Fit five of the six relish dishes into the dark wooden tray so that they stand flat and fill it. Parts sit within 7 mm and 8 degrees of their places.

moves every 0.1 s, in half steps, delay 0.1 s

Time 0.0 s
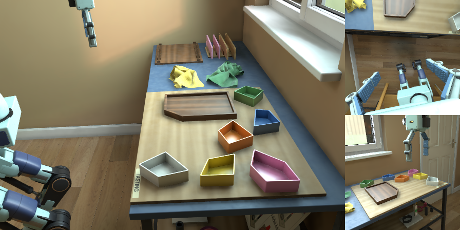C530 R420581528499600500532500405138e338508493

hold
B503501498
B511504493
B522508487
B533513480
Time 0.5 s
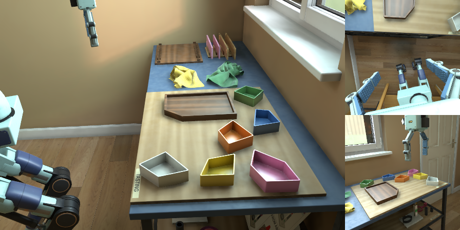C530 R423581528500600500531500405138e340507494

B543516474
B550518469
B555520466
B560521464
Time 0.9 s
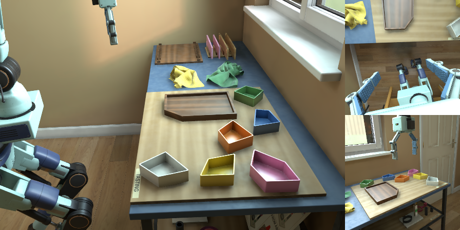C530 R442581532500600500523500403138e355507504

B561522463
B562522462
B559521463
B555519467
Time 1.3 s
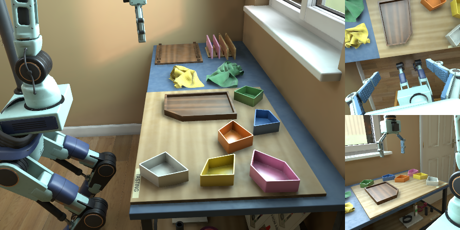C530 R469581535499600500511500401138e379507517

B548517471
B539514476
B530511481
B520508487
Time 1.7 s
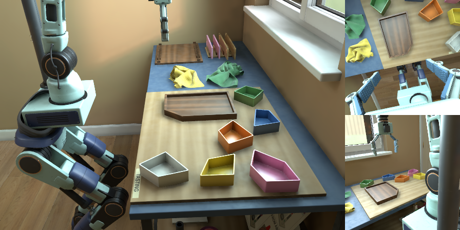C530 R489581535499600500503500400138e400508525

B509504494
hold
hold
hold
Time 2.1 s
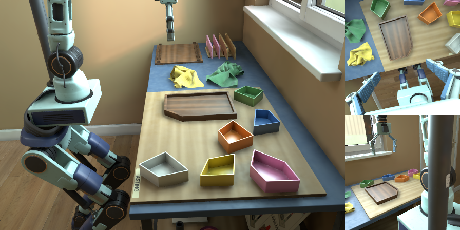C530 R493581535499600500501500400138e405508527

hold
R498504494500500500481
R497508484500500500461
R494520460500498500500
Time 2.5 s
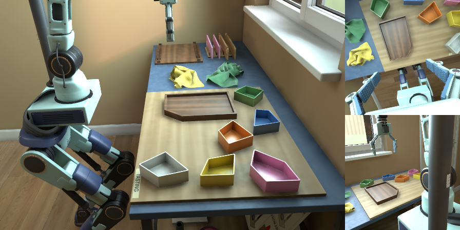C530 R493582534499600500501500400135e405507527

R489536434500494500460
R484550411500490500461
R481558393500488500460
R481560387500484500470
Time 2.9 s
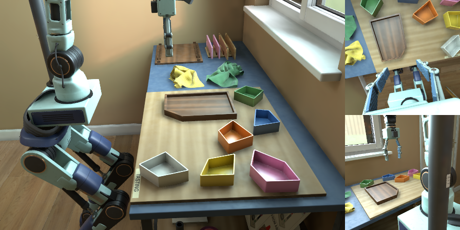C530 R490590519499600501507501400083e403507526

R483562384499482498465
R482562389498480499500
R481562385498478501470
R481562385498478501500
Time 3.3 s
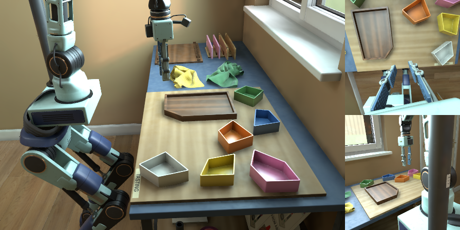C530 R486604494500600501521501402039e406508522

R481562385498476499500
R481562387498474499500
R481562385498474501500
R481562385498472501500
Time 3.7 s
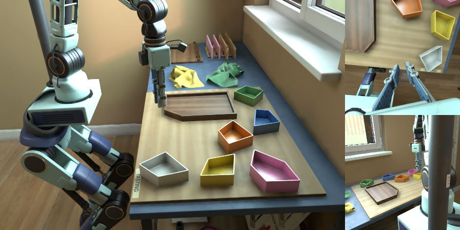C530 R482617468500600501538501408022e414510516

R482560391498472499500
R484562403498476499500
R490560422498480499500
R494552452498486499500
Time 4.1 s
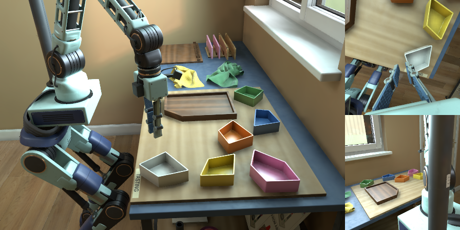C530 R478631446499600501555501416022e425516503

R497540476498492499500
R500526492
R502512499
R501504502
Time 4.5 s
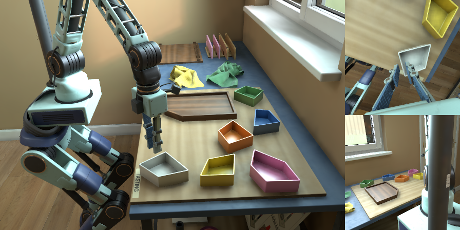C530 R477639441500600500559500419022e429520497

hold
hold
R499504502
R499512504
R500528506501502502500
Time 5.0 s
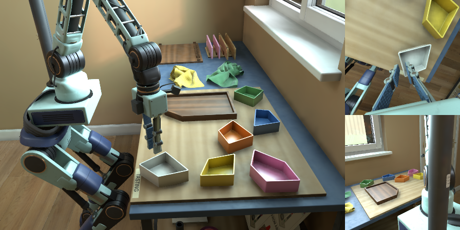C530 R477639441500600500559500419022e429520497

R500542506
R499548502
R498546501
R500532500
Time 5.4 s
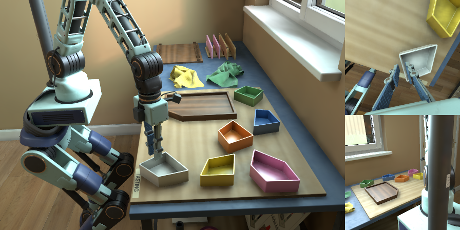C530 R477647442499600500559501419022e432522495

R500518500
R500506500
R500502500
hold
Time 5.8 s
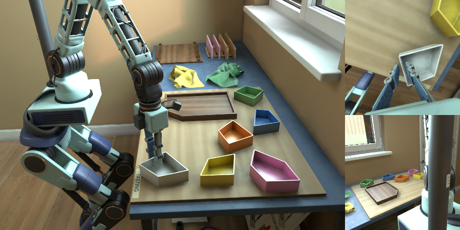C530 R476652442499600500559501419022e434524493

hold
R500500500500500500478
hold
hold
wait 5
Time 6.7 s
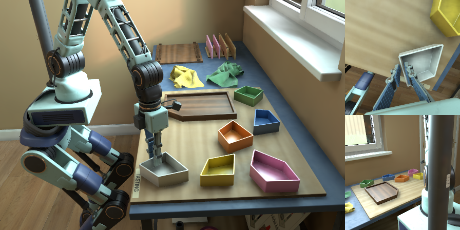C530 R476652442499600500559501419010e434524493

hold
hold
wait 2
R502490501500502500500
R506478507500504500500
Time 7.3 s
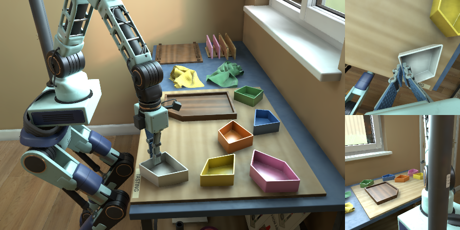C530 R476652442499600500558501419003e434524493

R518460520499514498500
R532450537499528498500
R550458556500542500500
R565478571500552500500
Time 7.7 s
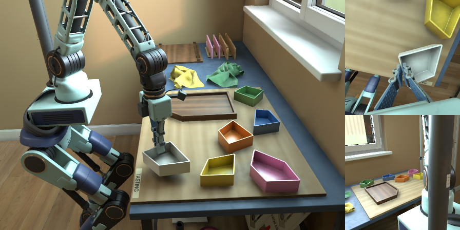C530 R482644448500600500545500411003e432521498

R571492577500556500500
R571498579499558498500
R572500583499560498500
R573500585499562498500
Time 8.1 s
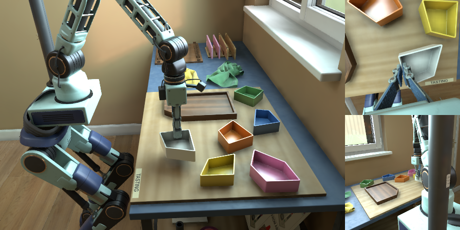C530 R497642465500600500504500400003e438521508

R572498581499562498500
R574498581501562498500
R574500582502562499500
R574500582500562500500
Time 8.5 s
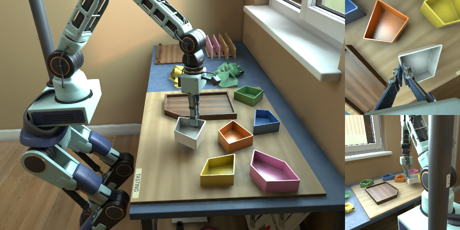C530 R513642483500600500458500409003e446525517

R571498579498560501500
R572498581499560498500
R574498581499560498500
R571500579500560500500
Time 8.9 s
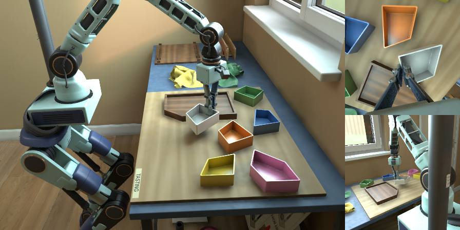C530 R529642501500600500422500437003e454531528

R571500579500560500500
R569500580500560500500
R566498576500556500500
R557498565500548500500
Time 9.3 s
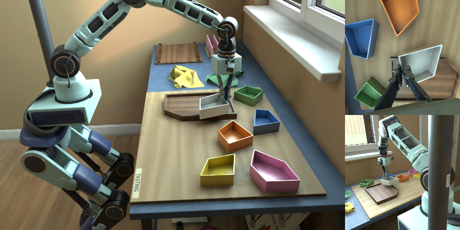C530 R544642518499600500403499477003e463542537

R540498543500532500500
R521500523500520500500
R509500510
R503498503
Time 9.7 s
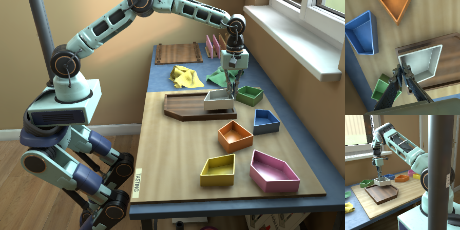C530 R552643527499600500400499499003e468550542

hold
hold
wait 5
R498498499501502502500
hold
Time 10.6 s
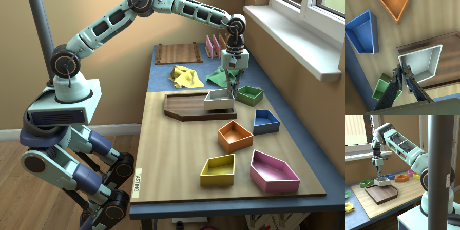C530 R552643527499600500400499499003e468550542

hold
hold
R500500500
R499504496
R498508494
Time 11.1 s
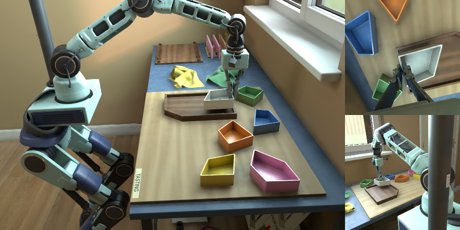C530 R552643526498600500400498500003e468551541

R496510495
R496508495
R498508494
R499508496
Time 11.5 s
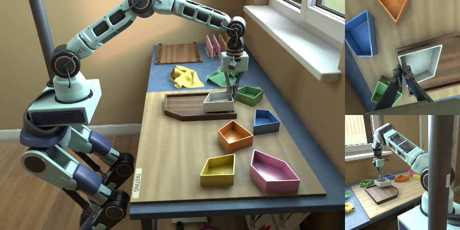C530 R551645525498600500400498500003e469551541

R500510500
R500510500
R499510498
R501508498
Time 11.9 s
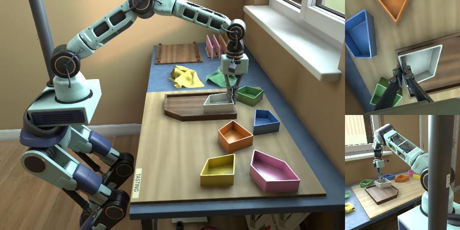C530 R551647525498600500400498500003e469552541

R503508497
R501510498
R500510500
hold
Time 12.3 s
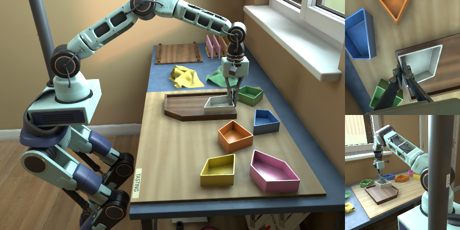C530 R552650524498600500400498500003e470553541

R500498500
hold
hold
hold
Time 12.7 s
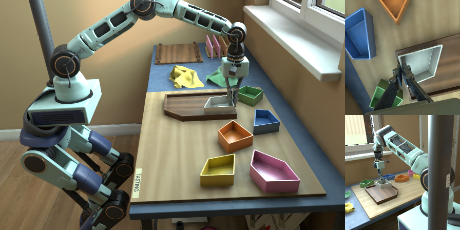C530 R552650524498600500400498500003e470553541

hold
hold
R498500501500500500516
hold
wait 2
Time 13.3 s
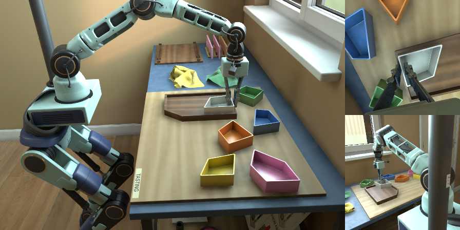C530 R551649524498600500400498500019e470553541

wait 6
R502500499
hold
hold
hold
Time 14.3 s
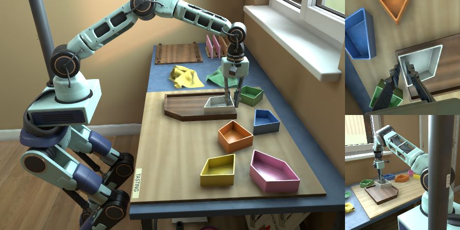C530 R552650524498600500400498500022e470553541

R500490500
R500478500
R499462498
R499452490498500501500
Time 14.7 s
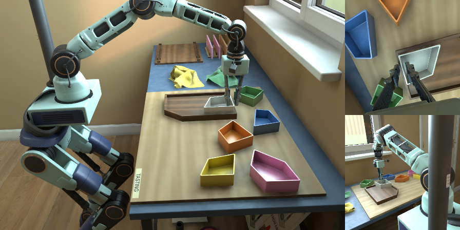C530 R552647524498600500400498500022e470552541

R499462467496498501500
R500482442492494500500
R499496413487490500500
R498500388485488498500
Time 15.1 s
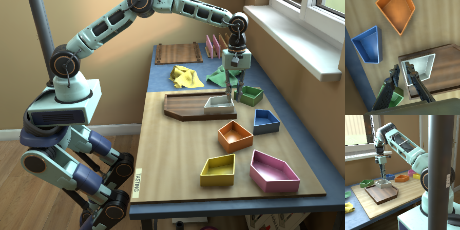C530 R552640515498600495400498497022e469550538

R500502371482488497500
R500504371482488497500
R499504369480488497500
R498504367480486497500
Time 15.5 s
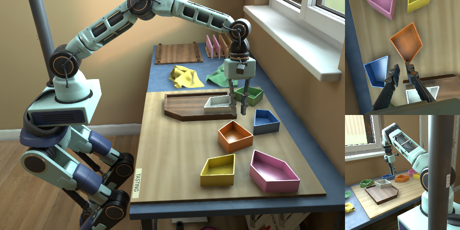C530 R551640488501599483401499487022e470551531

R499502369480486495500
R498502367480486495500
R500502371482488495500
R502502370481488493500
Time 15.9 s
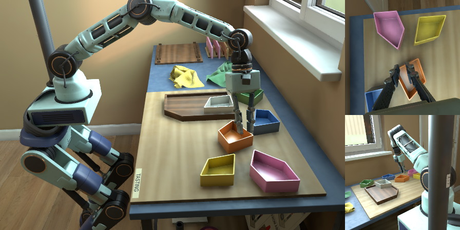C530 R551641459506595470403499477022e471553522

R500502373481486493500
R499502377481486493500
R499502390486490494500
R502502414488492495500
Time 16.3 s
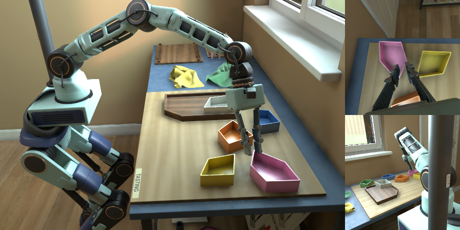C530 R551641432513590459405499468022e471556511

R502502443491494496500
R500500473
R500500492498498499500
hold
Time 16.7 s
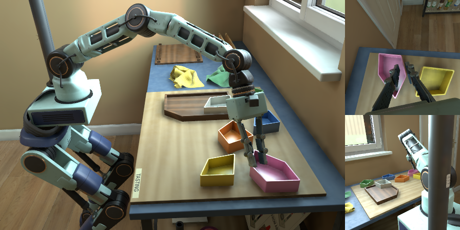C530 R551641422516588456406500465022e471559504

hold
hold
hold
R500504500
R500510500
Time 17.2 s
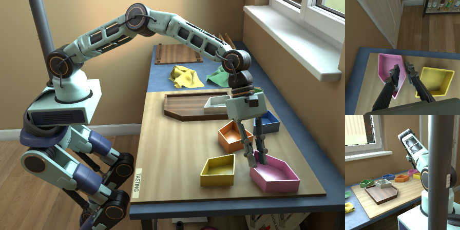C530 R551642422517588455407500464022e471558505

R500522500
R502532499498502501500
R502540499
R501538502
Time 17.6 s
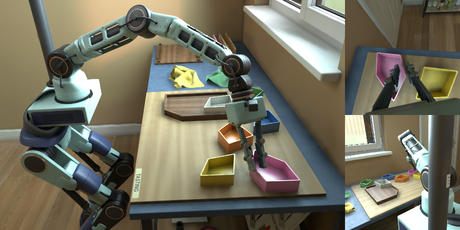C530 R551646421516588455406499465022e472561505

R500526500
R500512500
hold
hold
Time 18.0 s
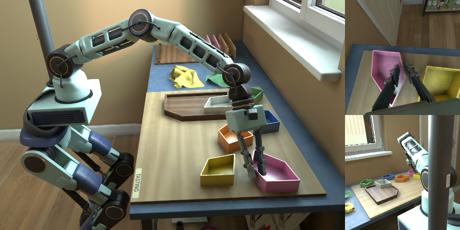C530 R551652421516587454406499465022e473563505

R500500500
hold
R500500500500500500478
hold
hold
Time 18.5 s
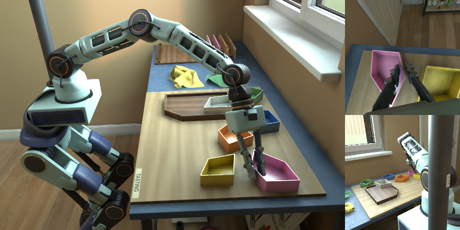C530 R551652421516587454406499465016e473563505

hold
hold
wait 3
R500492500
R499478504500498500500
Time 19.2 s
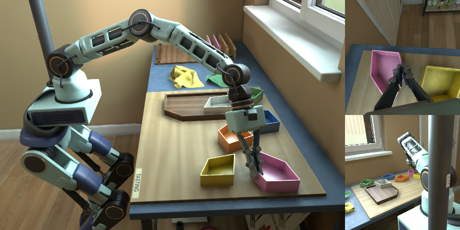C530 R551652421516588454406499465003e473563505

R491450519500492500500
R482428539501486498500e471424538
R469426565501476498500e454400551
R458442590500466500500e435388555
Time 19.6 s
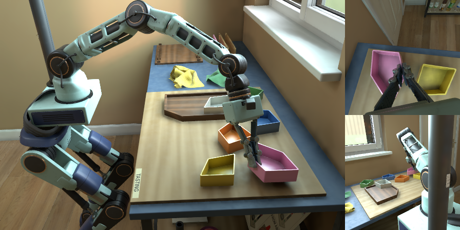C530 R549643426519588456408499460003e470554509

R450470606500462500500
R448490613502460499500
R448500615502458501500
R446500616502458501500
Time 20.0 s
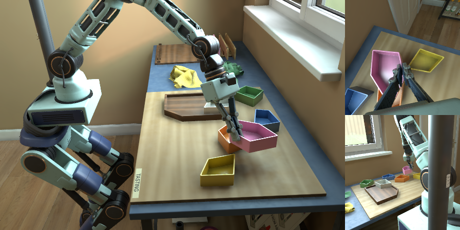C530 R539635447532587462423500436003e454531519

R446502616502458501500
R446502616502456501500
R446502616502456501500
R446500614502458501500
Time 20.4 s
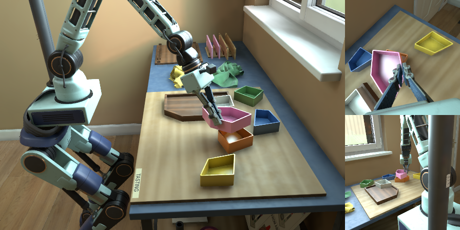C530 R527636472541587475448500415003e437519521

R446500614502458501500
R446502614502458499500
R449502611502460499500
R454502599502462501500
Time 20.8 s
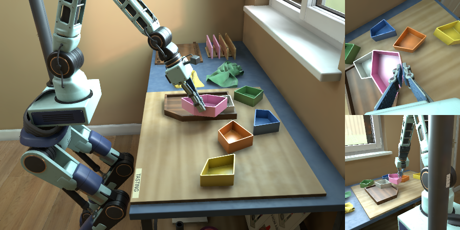C530 R515636497547587489477500403003e422512521

R466502575502472501500
R479500550502482501500
R489500528502490501500
R497500511
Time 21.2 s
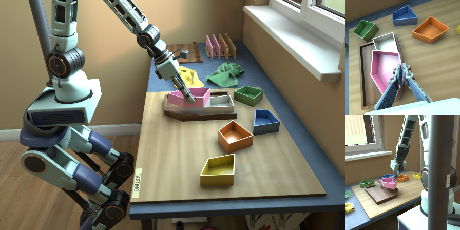C530 R507636514548588500499501400003e414510521

hold
hold
hold
hold
